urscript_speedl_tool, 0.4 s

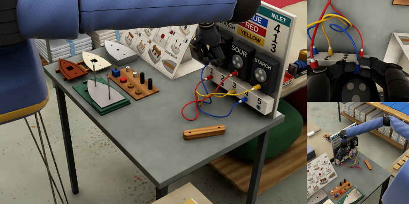R 231 875 1468, 18 97 13, -59 0 81, 5, tips 0 -16 160, 15 10 160, -15 14 161. Camera 1827, 0 59 81, 100 0 0

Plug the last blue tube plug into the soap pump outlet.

speedl(in_tool([0.020, 0.001, -0.002, 0.00, 0.00, 0.00]), a=5)
rq_move(224)
set_thumb([0.000, -0.064, 0.023])
set_index([0.000, 0.060, 0.018])
set_middle([0.000, 0.060, 0.018])
